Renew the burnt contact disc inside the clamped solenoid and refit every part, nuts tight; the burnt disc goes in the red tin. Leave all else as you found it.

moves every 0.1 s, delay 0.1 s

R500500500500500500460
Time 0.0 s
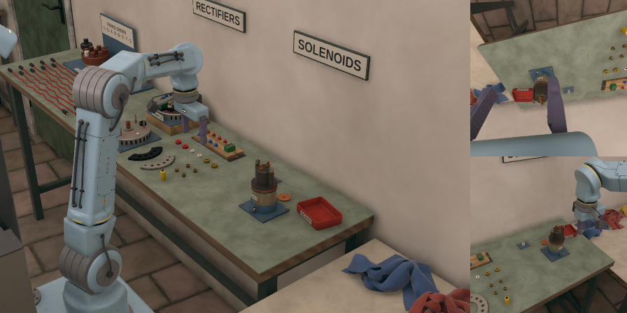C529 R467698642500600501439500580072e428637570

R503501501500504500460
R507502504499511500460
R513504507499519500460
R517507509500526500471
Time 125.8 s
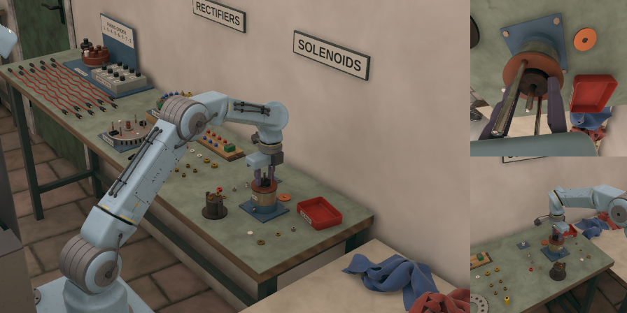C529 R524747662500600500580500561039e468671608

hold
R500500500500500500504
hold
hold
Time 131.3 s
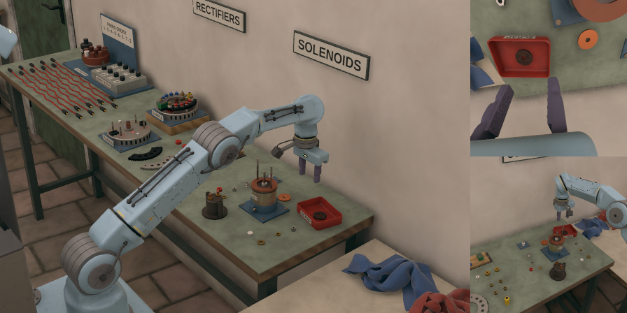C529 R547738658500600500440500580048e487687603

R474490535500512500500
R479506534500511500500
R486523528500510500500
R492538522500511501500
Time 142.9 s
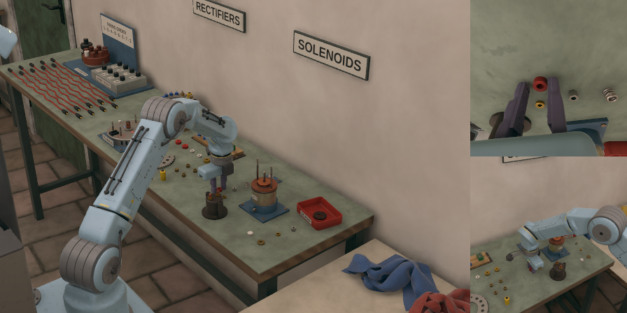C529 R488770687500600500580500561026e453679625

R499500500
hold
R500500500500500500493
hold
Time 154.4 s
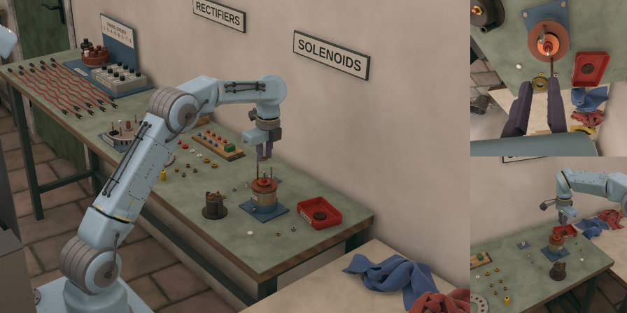C529 R522726657500600500579501561021e463663602

R500524505
R500516501e504503500
R500507500e503501498
hold
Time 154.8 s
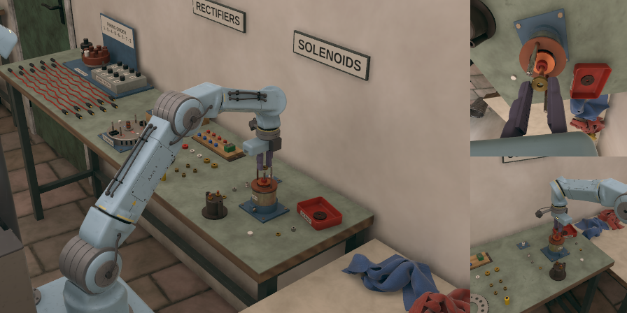C529 R522736660500600500579500561021e465667605

hold
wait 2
R500501499
R500503499
R501504500
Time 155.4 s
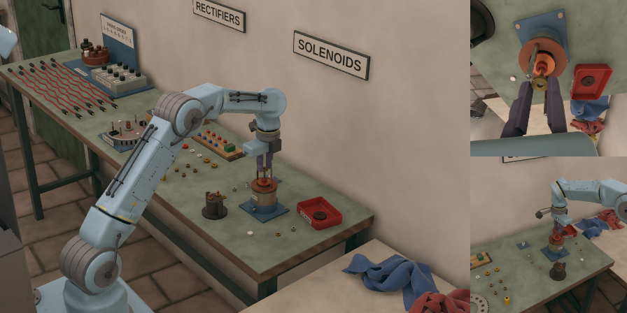C529 R522736660500600500579500561021e466667604

R500505500
R500505500
R500505500
R500505500
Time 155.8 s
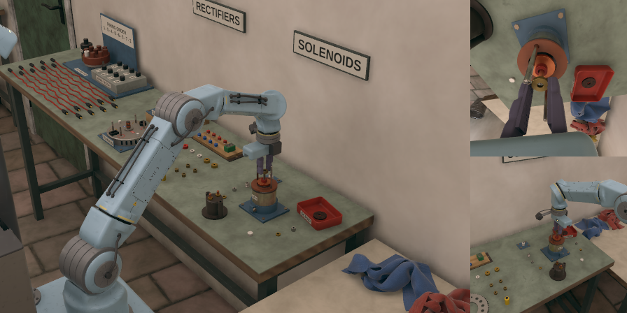C529 R522738660500600500579500561021e466667605

R500505500
R500505500
R500506500
R500506500
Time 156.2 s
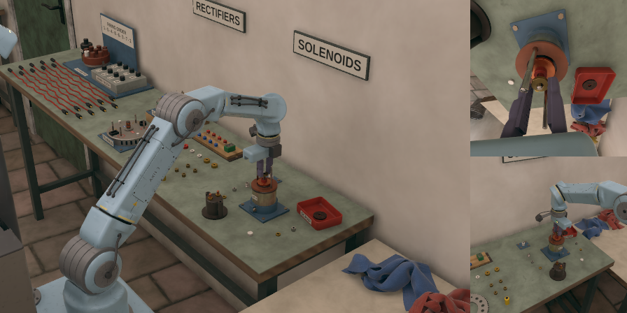C529 R522741660500600500580500561021e466668605

R500505500
R500505500
R500505500
R500504500
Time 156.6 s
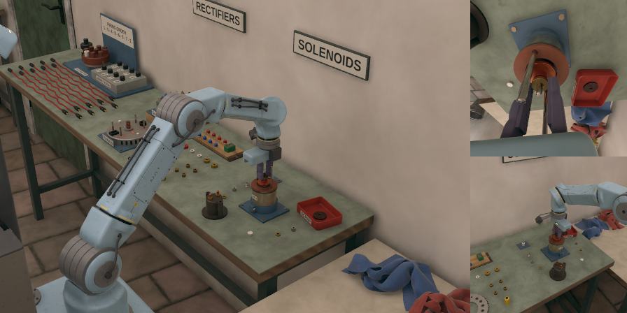C529 R522743660500600500579500561021e467668605

R500502500
hold
hold
R500500500500500499510
R500500500500500499508
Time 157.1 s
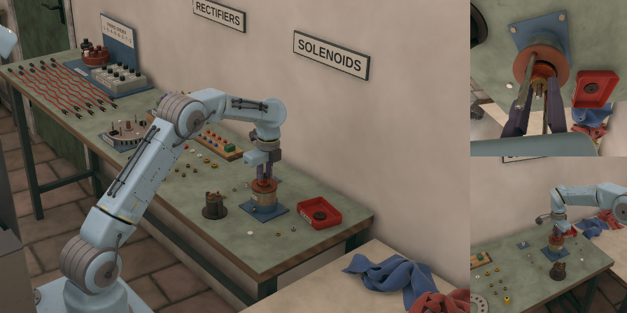C529 R522744660500600500579500561021e467668606

R500500500500500500500
hold
R500495500
R501485502
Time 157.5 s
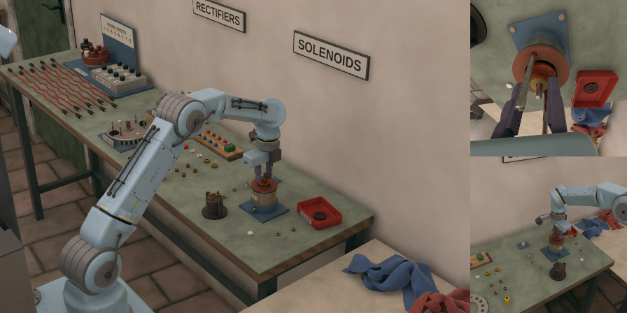C529 R522744660500600500579500561029e467668606

R501472504
R499461506
R496461510
R493470517
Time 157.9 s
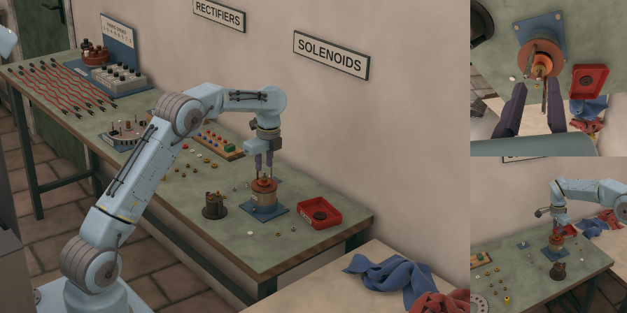C529 R522733662500600500580500561029e465667605

R491487525
R488503531
R487519534
R487531534
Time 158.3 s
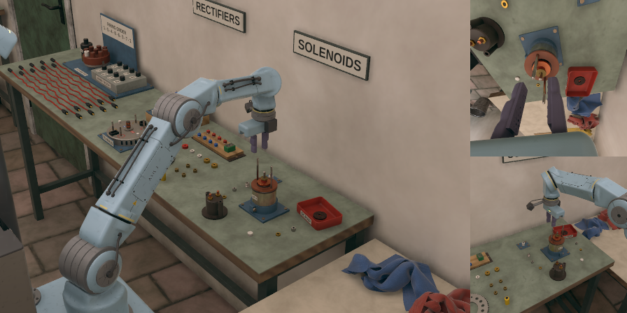C529 R519726671500600500579500561029e464671611

R487539532
R488543529
R490545525
R492545521
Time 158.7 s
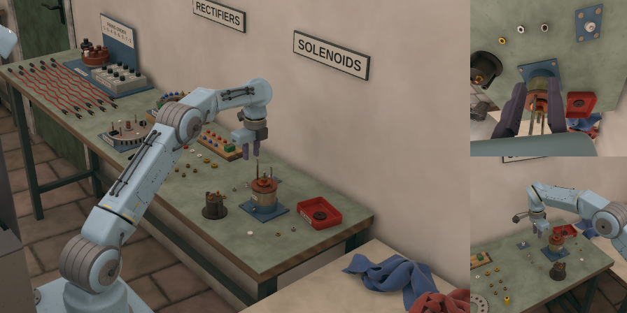C529 R513741685500600500579500561029e464682621

R494538515
R496530509
R498522504
R499513501
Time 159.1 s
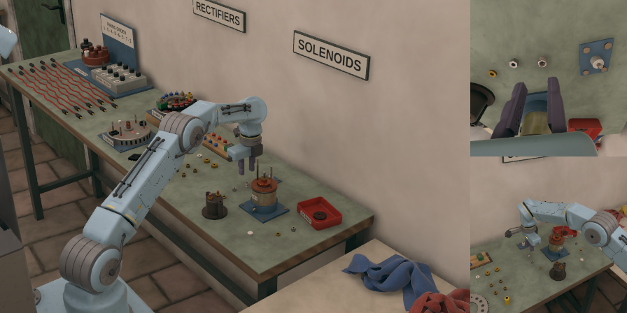C529 R510758692500600500579500561029e464691627

R499508500
R500503500
hold
hold
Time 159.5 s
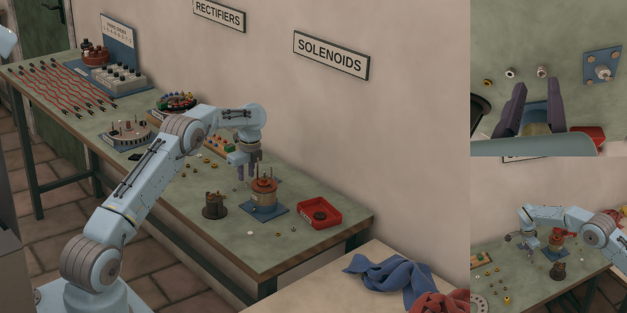C529 R510762693500600500579500561029e464692628

hold
R500507500500500500493
R501514500
R501516500
R500513500
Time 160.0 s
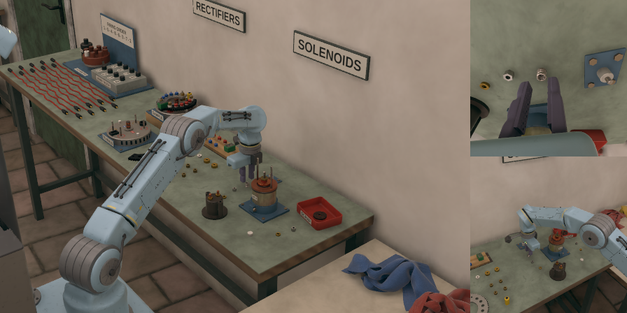C529 R510765693500600500579500561022e465694628

R498510499
R498507499e503500498
R499503499
hold
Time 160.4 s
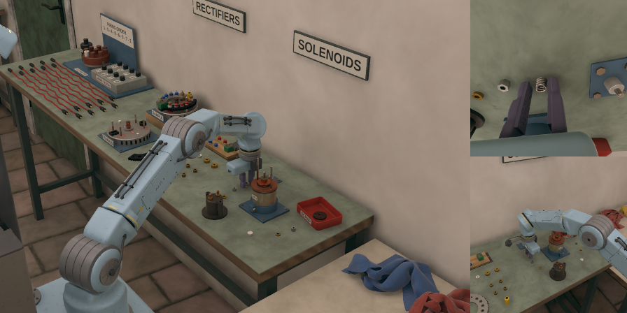C529 R510770692500600500579500561022e466695628

hold
R499500500500500500488
hold
hold
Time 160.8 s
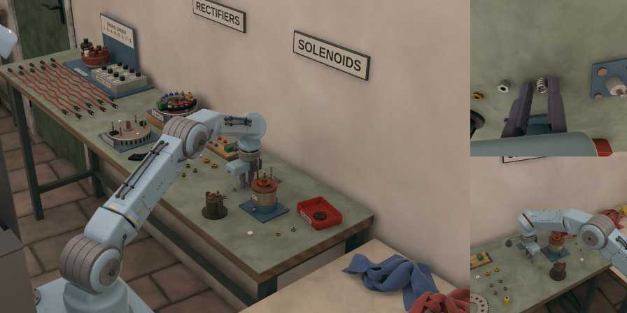C529 R510770692500600500580500561017e466695628

hold
R500500499500500500495
R500500499500500500495
R500500500
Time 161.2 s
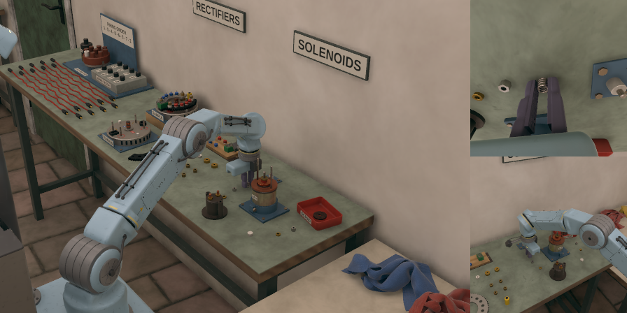C529 R510770692500600500580500561013e466694628

hold
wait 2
R500490499
R501479498
R502466494
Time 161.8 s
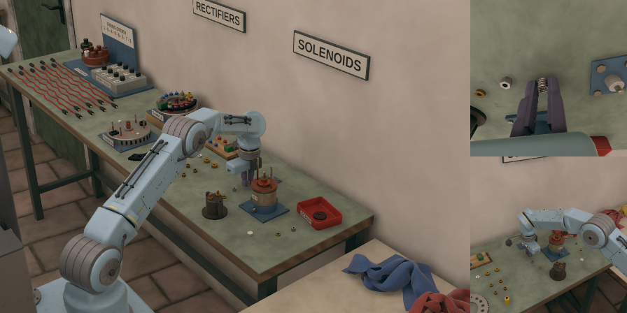C529 R510767692500600500579500561013e466694628

R504458489
R506454484
R507455481
R509455477
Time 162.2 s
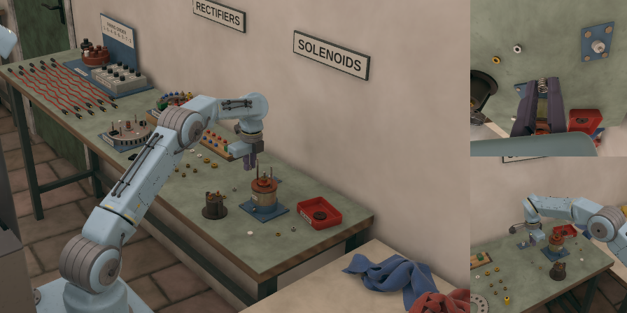C529 R512749687500600500579500561013e464685623

R509457475
R511459472
R512462469
R511471468
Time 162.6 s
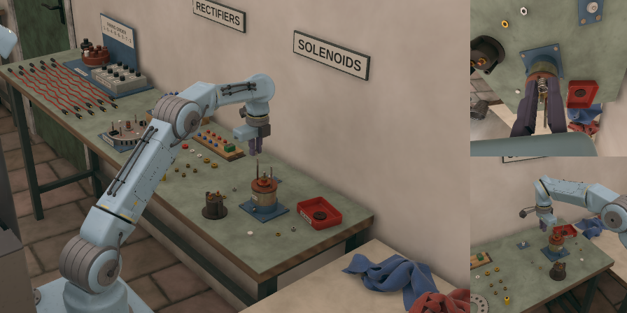C529 R516731675500600500579500561013e463673614

R511481469
R510496474
R508510479
R505521487
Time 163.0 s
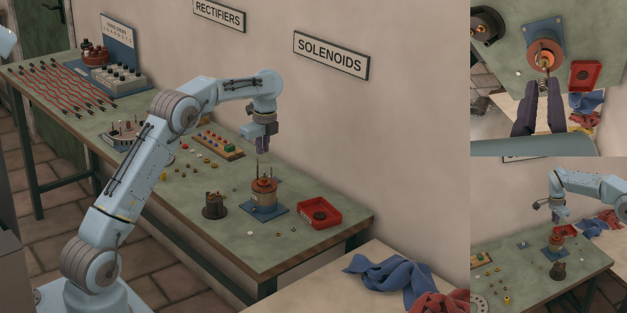C529 R520725663500600500579500561013e463666605

R503526492
R501522497
R500515499
R500507500
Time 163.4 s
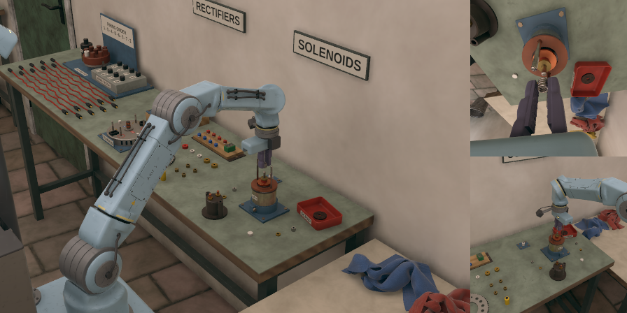C529 R521734659500600500579500561013e464665604

hold
hold
hold
R500501500
R499502500
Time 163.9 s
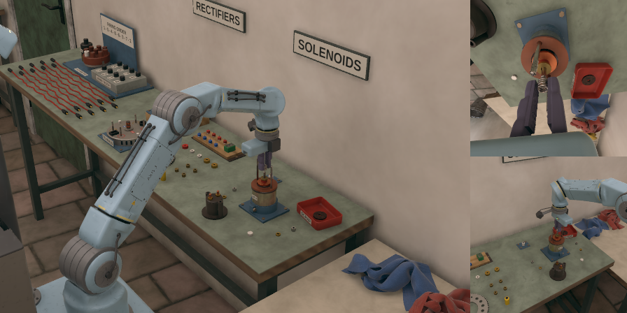C529 R521736660500600500579500561013e464666604

R499503501
R500504501
R500505500
R500505499
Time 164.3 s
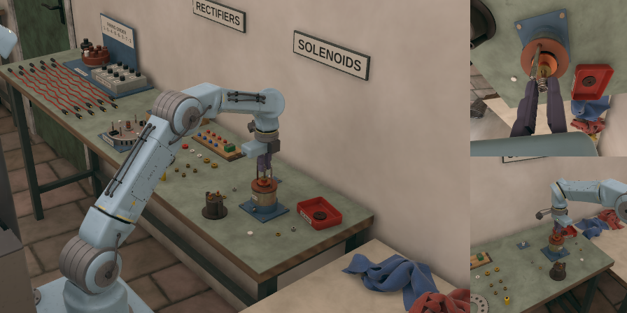C529 R521737660500600500579500561013e464666605

R500505500
R500506500
R500506500
R500505500
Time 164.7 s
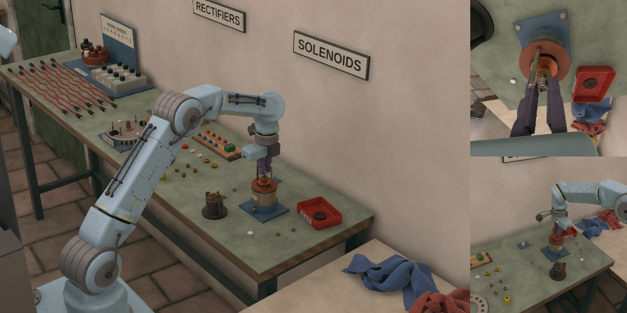C529 R521740660500600500580500561013e465666605

R500504500
R500505500
R500505500
R500504500
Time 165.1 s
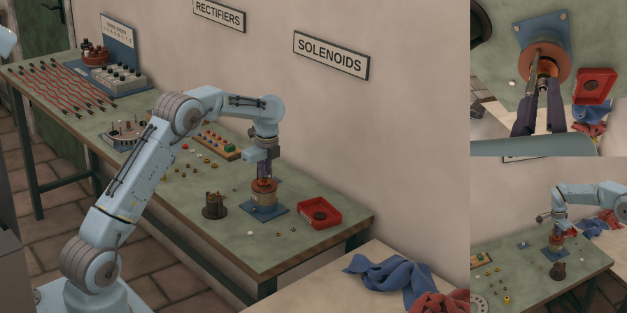C529 R521742660500600500579500561013e465667605

hold
hold
hold
R500500500500500500511
hold
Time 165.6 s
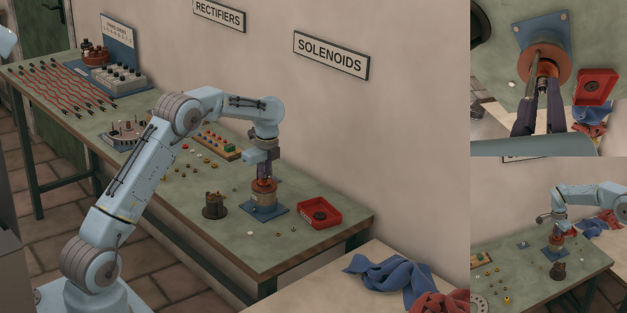C529 R521742660500600500580500561013e465667605

hold
hold
R500495501
R501485501
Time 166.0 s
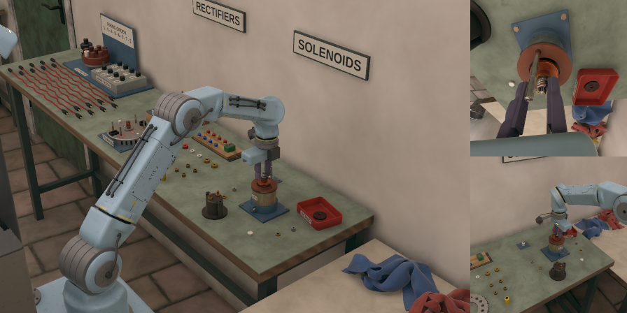C529 R521742660500600500580500561024e465667605

R501473499
R501462496e497491490
R498465491
R496475485
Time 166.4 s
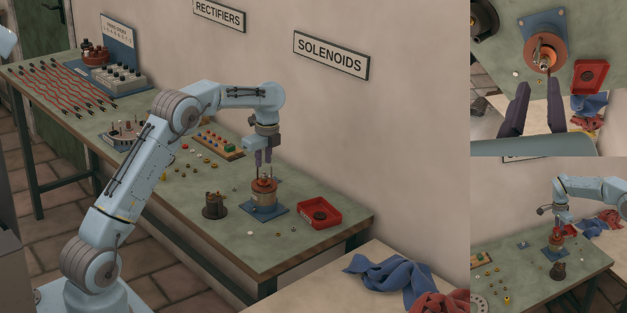C529 R521729659500600500579500561024e464665603

R493491479
R491509472
R490524468
R490535467
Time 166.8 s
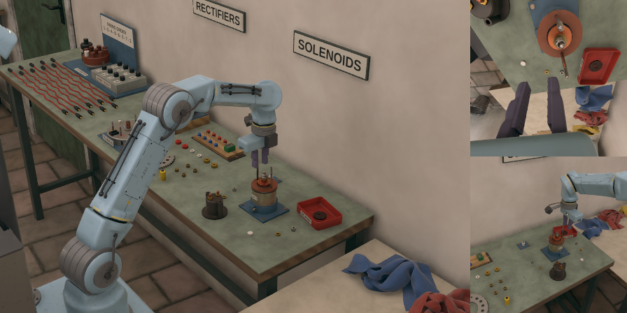C529 R518729649500600500579500561024e460658596

R491540469
R491543472
R491544473
R492542476
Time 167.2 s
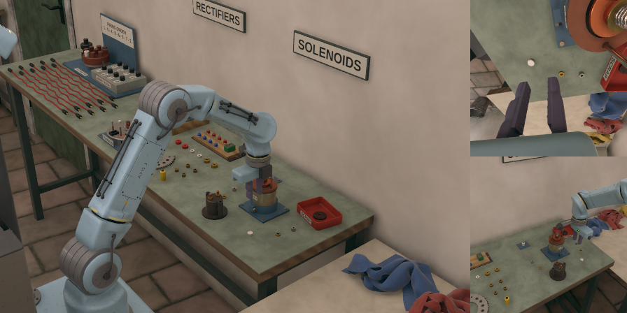C529 R514746635500600500580500561024e459654591

R494536481
R495528485
R497521490
R498513496
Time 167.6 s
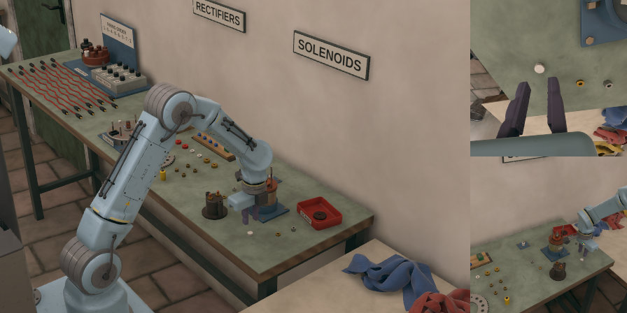C529 R511761628500600500580500561024e462656591

R500507500
R500503500
hold
hold
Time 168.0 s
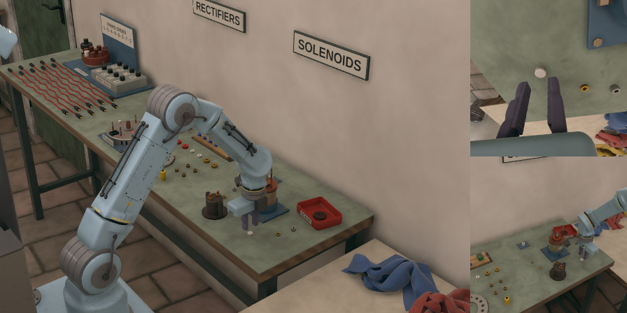C529 R511764627500600500580500561024e463657592

R500507500
R500513500
R499514500
R499510500
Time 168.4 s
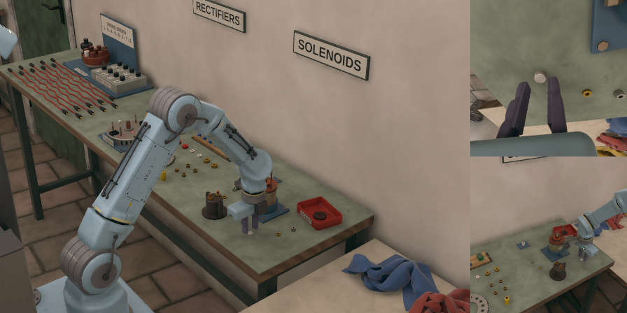C529 R511767627500600500580500561024e464658593

R499508500
R499507500
hold
hold
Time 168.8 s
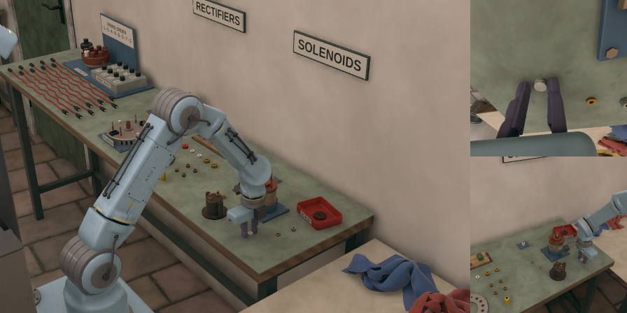C529 R511771627500600500580500560024e466660594

hold
R500500499500500500476
R499500499
hold
hold
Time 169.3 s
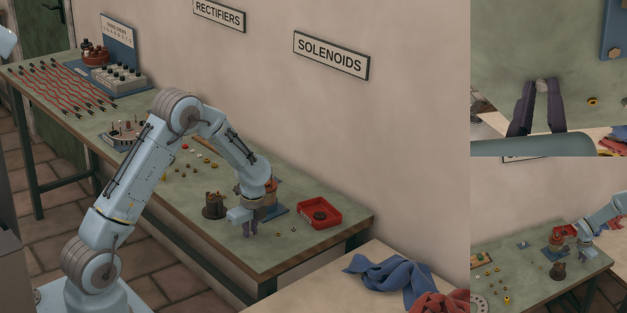C529 R511771627500600500580500560016e466660594

hold
hold
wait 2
R501490501
R501479503
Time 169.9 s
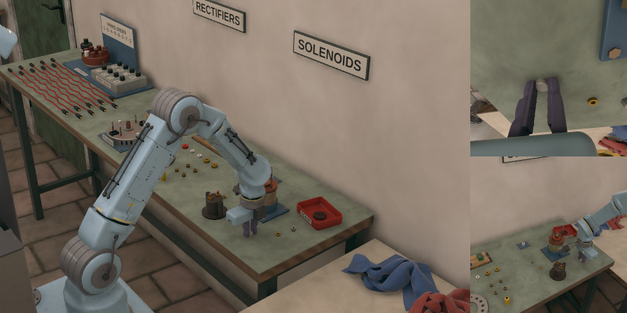C529 R511771627500600500580500561015e465660594

R502468508e491489491
R505461513
R507457518
R507456522
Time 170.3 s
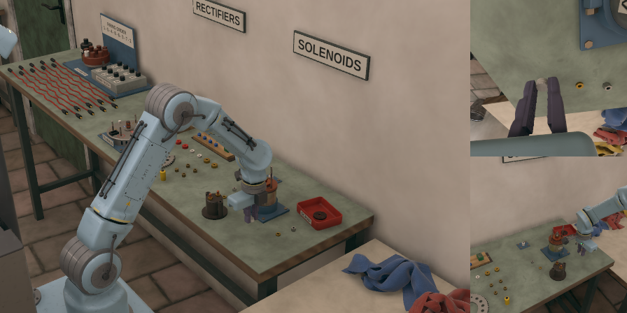C529 R512758630500600500580500561015e462655591

R508459524
R509459526
R509461529
R510463531
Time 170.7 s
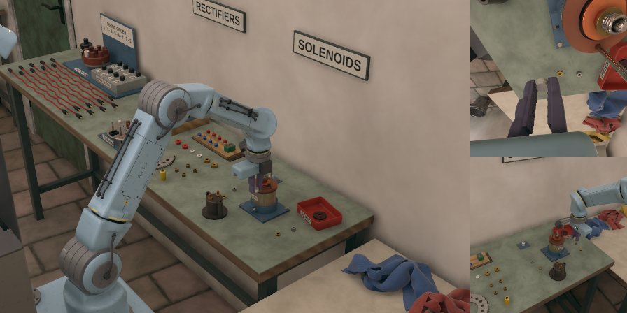C529 R515739640500600500580500561015e458654592

R511471531
R511480531
R508496525
R506508521
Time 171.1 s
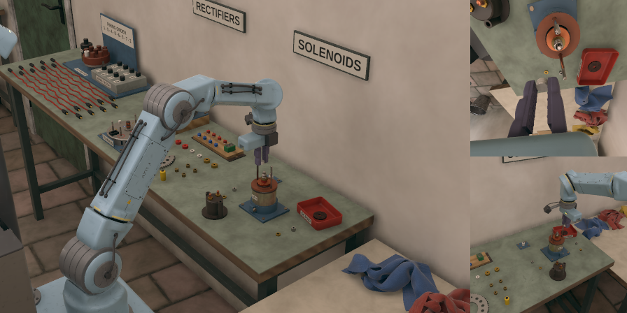C529 R520726653500600500580500561015e461659598

R505519513
R503525507
R501522503
R500514501
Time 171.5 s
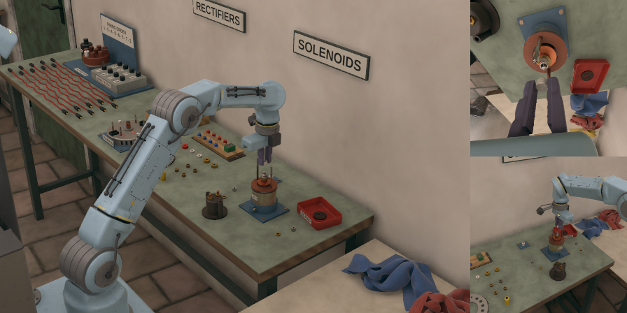C529 R522732659500600500580500561015e464665604

R500507500
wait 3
R500500500
R500501500
R499503500
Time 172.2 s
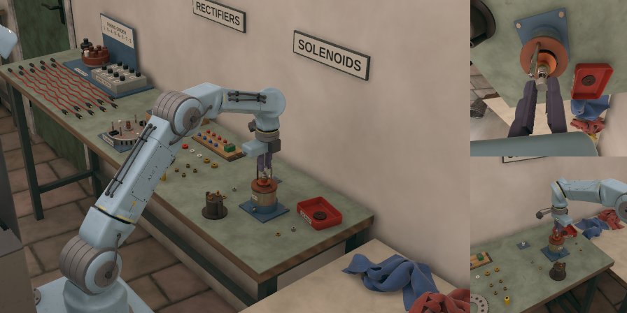C529 R522736660500600500580500561015e465666604

R499504500
R500503500
R500503500
R500503500
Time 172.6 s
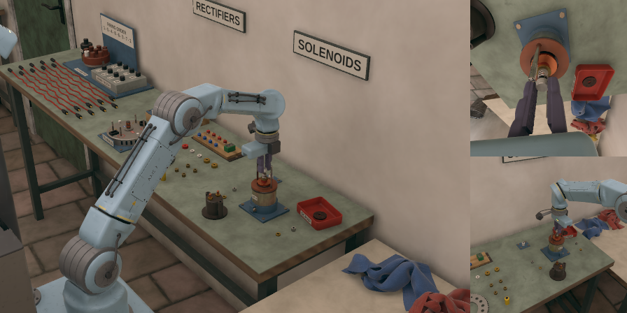C529 R521738660500600500580500561015e465666604

R500503500
R500502500
hold
hold
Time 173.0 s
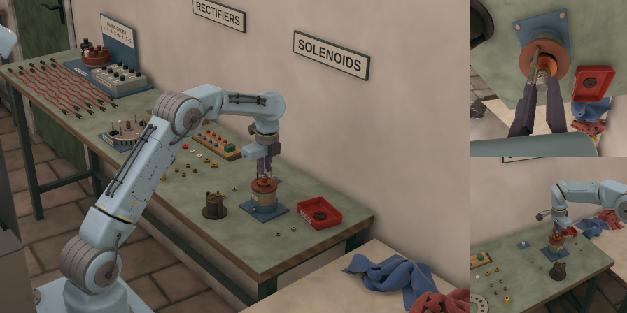C529 R522739660500600500580500561015e465666605

R500502500
R500504500
R500506500
R500509500
R500511500
R500512500
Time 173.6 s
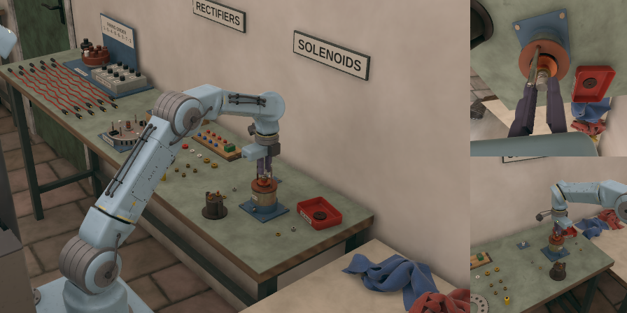C529 R522739660500600500580500561015e465667605

hold
hold
R500507500
R500503500
R500500500
